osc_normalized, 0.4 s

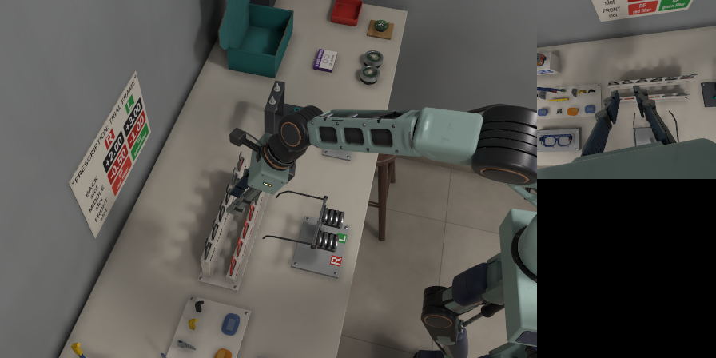R 674 -15 242, 46 0 -89, 8 -100 4, 33. Camera 489 653 1247, 10 -59 -80, -98 -18 0

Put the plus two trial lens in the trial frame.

[0.249, -0.198, -0.224, 0.056, 0.062, -0.225, 0.52]
